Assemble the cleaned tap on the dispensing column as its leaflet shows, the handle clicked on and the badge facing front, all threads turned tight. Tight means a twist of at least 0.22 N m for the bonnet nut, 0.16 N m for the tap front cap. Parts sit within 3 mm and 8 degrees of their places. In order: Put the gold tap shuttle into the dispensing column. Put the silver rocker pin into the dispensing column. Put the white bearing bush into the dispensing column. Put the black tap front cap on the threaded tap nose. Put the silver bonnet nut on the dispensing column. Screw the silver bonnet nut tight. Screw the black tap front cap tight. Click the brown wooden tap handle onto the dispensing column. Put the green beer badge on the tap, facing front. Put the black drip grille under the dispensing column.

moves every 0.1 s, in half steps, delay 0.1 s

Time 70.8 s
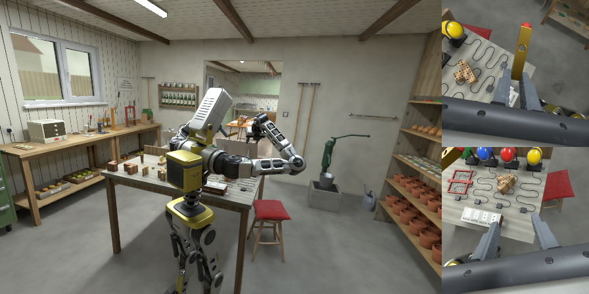C516 R551574556494574567600500509050e593581481 L514574590567575499499500400015e434579626

B498500522
B497500527
R499500502 B496500531
B496500535
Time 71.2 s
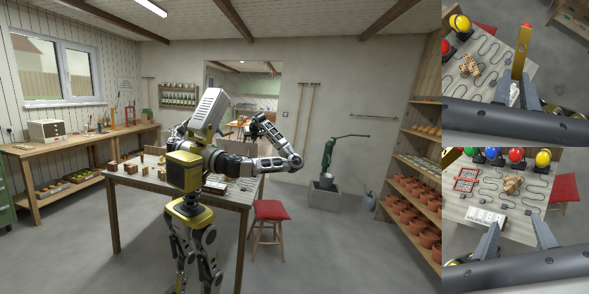C516 R546574561489574566599500516050e593581488 L507574592567575504506500400015e425579622

B496500539
L499500502 B495500543
B495500547
B494499551
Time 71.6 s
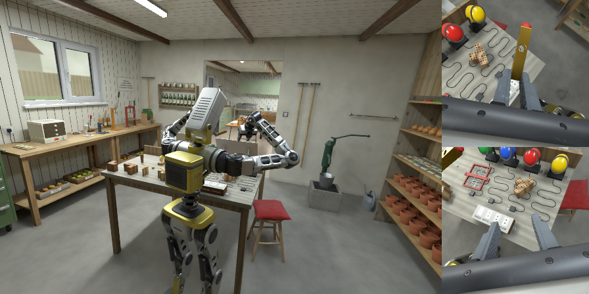C516 R537574569481574564596500528050e593581502 L494574595566575512518500402015e410579615

B494499555
B493500558
B493500561
B493500564
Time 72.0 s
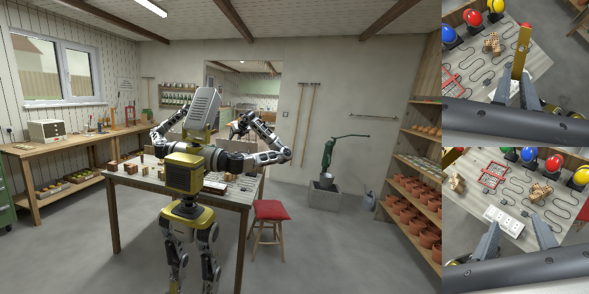C516 R523574577470574560590500544050e590581520 L477574595563575523535500406015e391579601

B493499567
R500500500 B492499570
B492499573
B492500575
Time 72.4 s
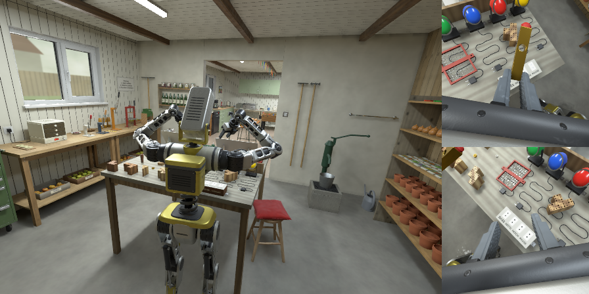C516 R505574584459574553579500562050e582581542 L456574592556574536554500416015e371579581

L498500499 B491500577
B491499579
B491499581
B491499583
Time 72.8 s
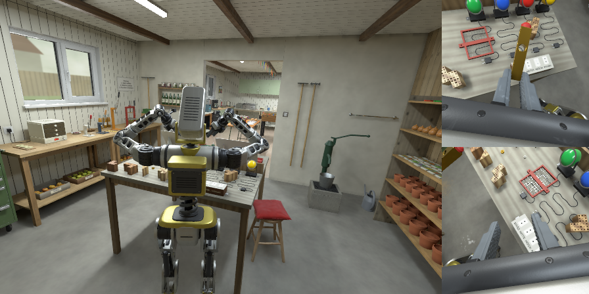C516 R483574587447574541562500579050e568581564 L433574583546574548572500431015e354579553

B491500584
R498500499 B491499584
B490499585
B490499586
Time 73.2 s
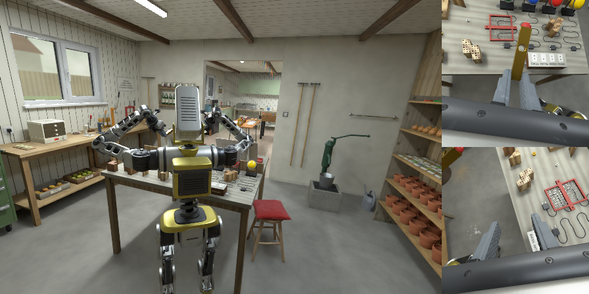C516 R458574585439574526539500592050e547581584 L411574568533574558587500451015e343579519

B491500587
B491499587
B490499586
B490499585
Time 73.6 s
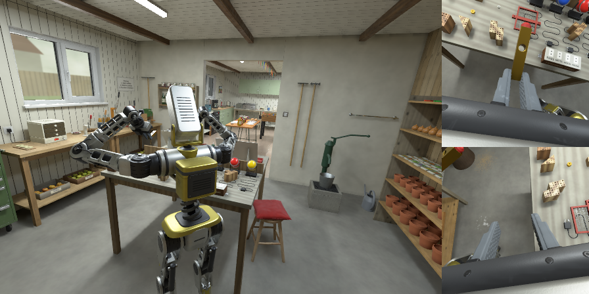C516 R435574576434574509514500599050e521581598 L394574547516574565597500476015e341579482

B491500585
B491499585
B491499584
B491499582
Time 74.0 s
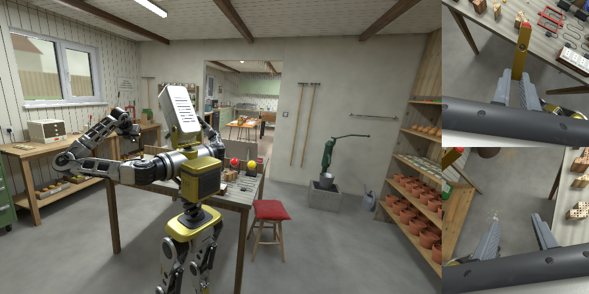C516 R415574561434574492488500599050e492581605 L383574523499574567600500502015e349579446

B491500580
B491500578
B491499576
B492499574
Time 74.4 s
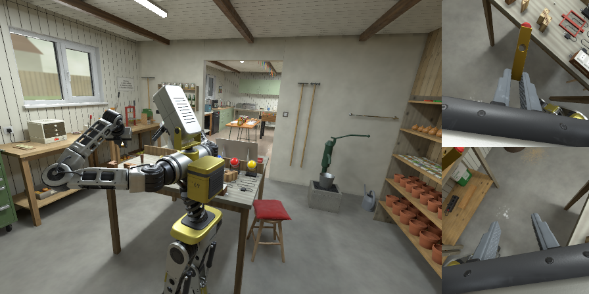C516 R401574543438574476464500593050e465581605 L379574498483574564597500526015e365579415

B492500572
B492500570
B492499567
B493499563
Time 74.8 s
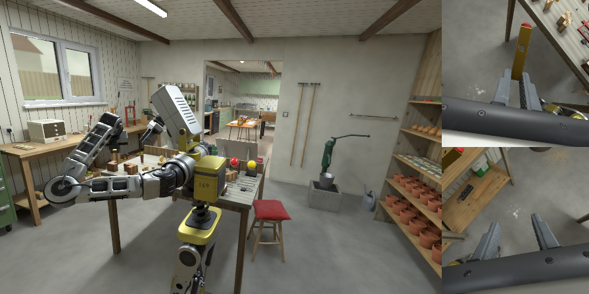C516 R392574525444574463445500583050e441581598 L380574476469574559589500547015e385579391

B494500560
R499500502 B494500557
R500500500 B494500554
B494500550
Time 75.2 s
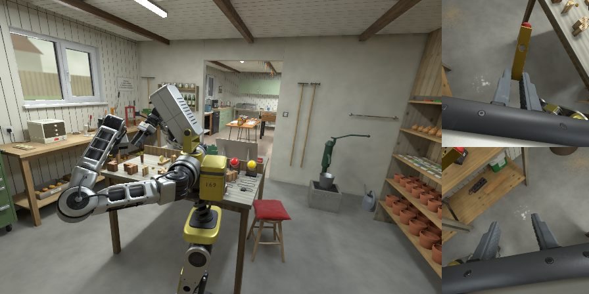C516 R388574508452574454431500572050e422581589 L385574458459574553579500562015e405579375

L501498503 B495500546
B495499541
B496499537
B496500534
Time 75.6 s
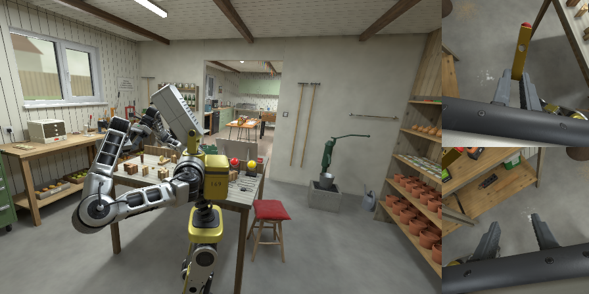C516 R387574496459574448421500562050e409581580 L391574446452574546570500572015e423579366

B497500530
R500500500 B497500525
L499500502 B498500521
B498500516
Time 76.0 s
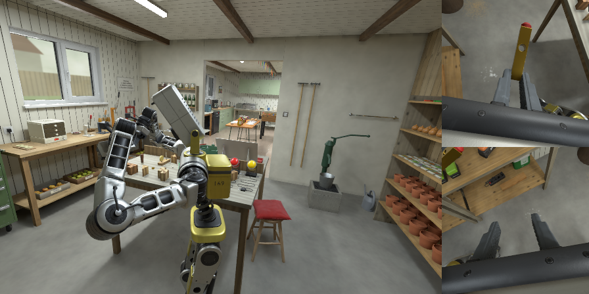C516 R387574488463574444416500555050e401581573 L395574438448574542563500578015e435579361

B499500512
B499500507
R499500502
B502500500
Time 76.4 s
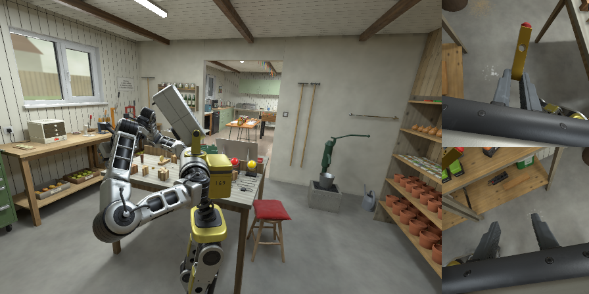C516 R387574485465574443415500552050e398581570 L397574436447574540561500580015e440579359

B505500498
B509500496
B512500494
R500500500 B516500492
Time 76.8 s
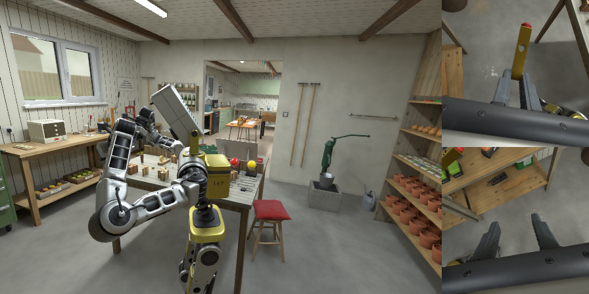C516 R385574485464574443415500553050e397581570 L394574436447574541561500579015e437579359

B519500490
B522500489
B525500487
B529499485
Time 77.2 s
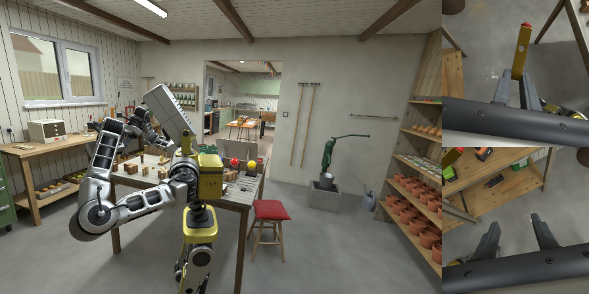C516 R377574487463574444417500556050e392581571 L384574437449574542564500577015e426579359

B533499484
L497500501 B536500483
B538500481
R500500500 B541499479
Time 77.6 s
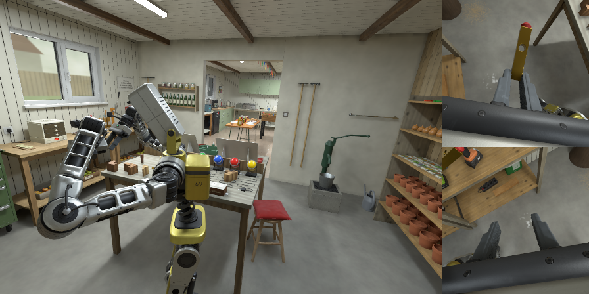C516 R362574490460574446420500560050e382581573 L367574440451575545568500574015e407579360

B544499477
L498500504 B547499476
B550499475
B553499474
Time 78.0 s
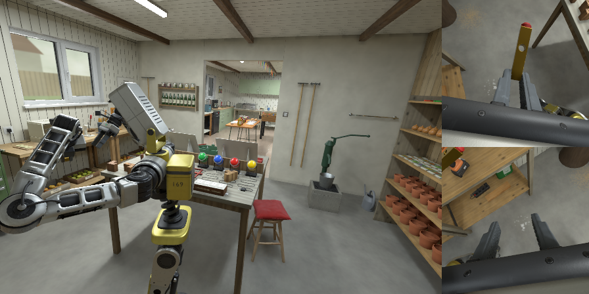C516 R344574496456574449424500565050e370581577 L345574445454575548573500569015e380579363

B555498472
B557498471
B559498470
B562498469
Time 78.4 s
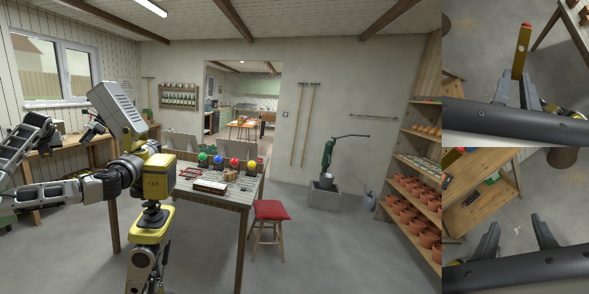C516 R322574504452574453430500572050e355581583 L319574454458575552578500562015e346579368

B564498468
B565498467
B567498466
B569498465
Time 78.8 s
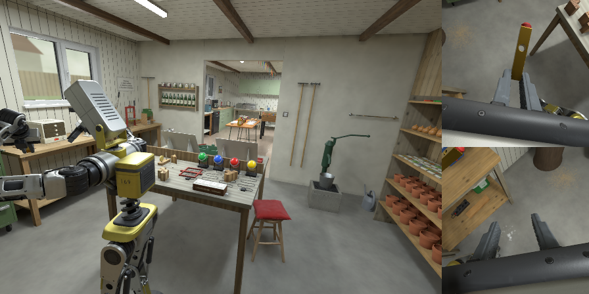C516 R297574516448574458438500578050e339581591 L289574467464575556584500554015e309579379

B570498465
B571498464
B573498463
B574497463
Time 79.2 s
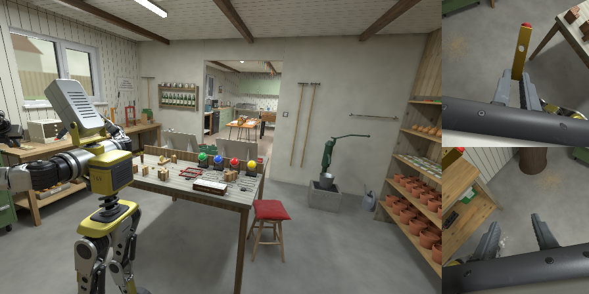C516 R272574532443574464447500585050e321581602 L258574484470574560589500545015e269579394

B574497463
B575497462
B575498462
B575498462
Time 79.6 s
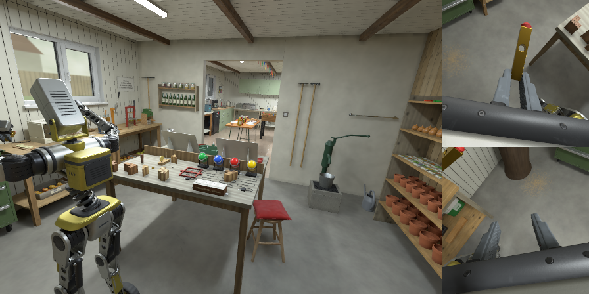C516 R247574552440574471457500590050e304581616 L228574506477574563594500534015e228579415

B576497462
B576497462
B576497462
B575498462
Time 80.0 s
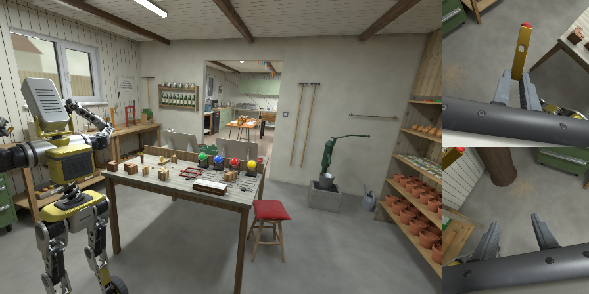C516 R224574575437574478467500595050e288581631 L200574531485575565597500523015e189579441

B574498462
B574497462
B573497463
B572498464
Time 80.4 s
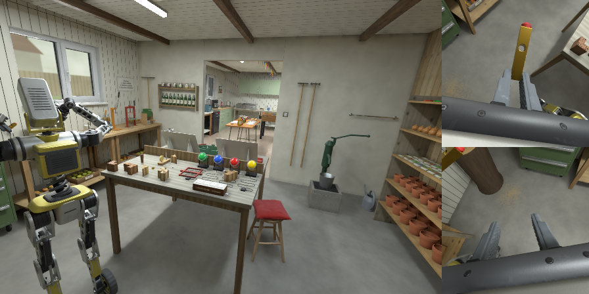C516 R205574600435574486479500598050e275581649 L175574559492574566599500511015e154579471

B571498464
B570498465
B568498466
B567498466
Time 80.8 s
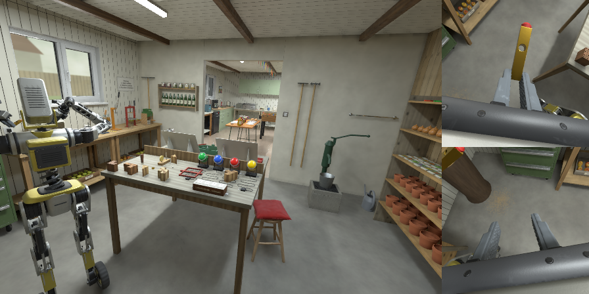C516 R189574626433574493489500599050e264581666 L155574588500575567600500501015e125579503

B565498467
B563498468
B561498469
B559498470
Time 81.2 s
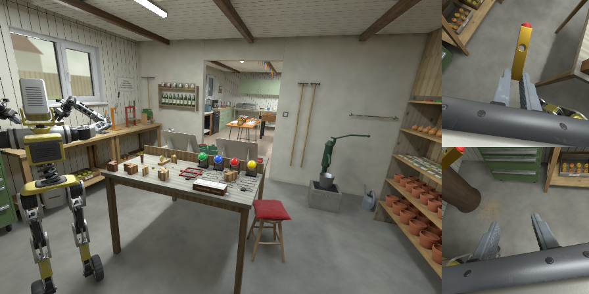C516 R177574651433574500499500600050e256581684 L140574617506575566600500490015e100579536

B557499472
B554499473
B551499474
B549499475
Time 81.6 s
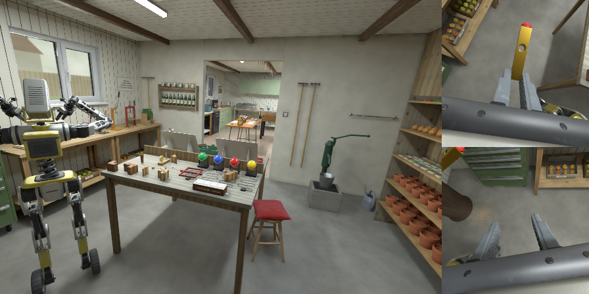C516 R168574673433574505508500600050e250581700 L129574642512575566598500482015e082579566

B546499477
B543499478
B541499480
L501498498 B538499481
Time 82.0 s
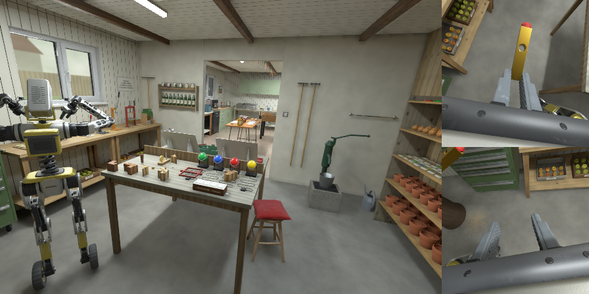C516 R163574691434574510515500599050e246581713 L122574664517575565597500475015e069579591

B534500483
B531500484
B528500486
B525499488
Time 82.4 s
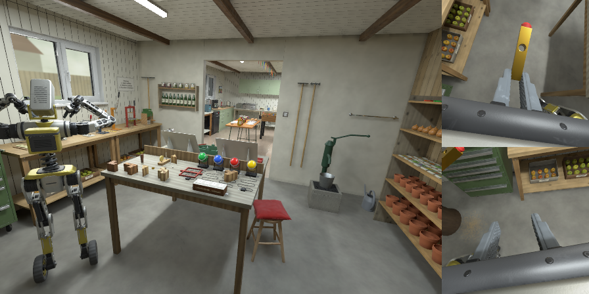C516 R160574705434574513520500598050e244581723 L117574680520575564595500470015e061579611

R500500500 B521499489
B518500491
B514500493
B511500495
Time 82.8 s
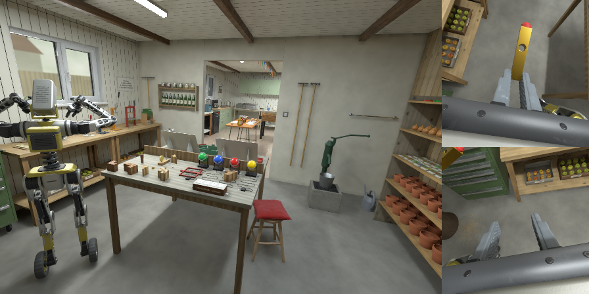C516 R159574714435574515523500597050e243581729 L115574690522575563594500467015e056579624

B507500496
B504500498
hold
hold
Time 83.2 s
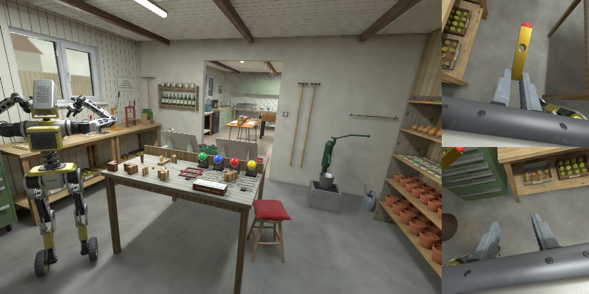C516 R158574717435574516524500597050e242581732 L114574693522575563594500466015e055579628

hold
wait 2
B502500499
B505500498
B509500496
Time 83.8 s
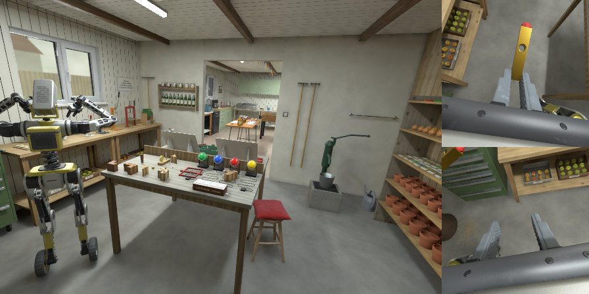C516 R158574717435574516524500597050e242581732 L114574693522574563594500466015e054579629

B512500494
B516500492
B519500491
B522500489
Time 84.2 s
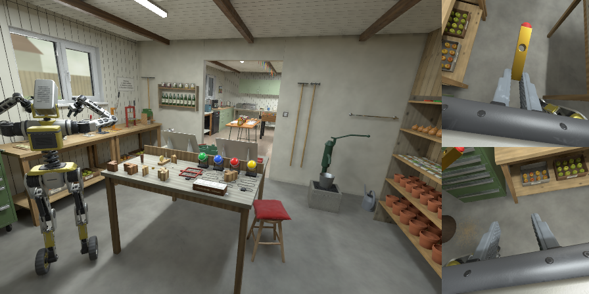C516 R158574721435574517526500597050e242581735 L113574698524574562594500465015e052579635

B526500488
B529499486
B532499484
B536499483
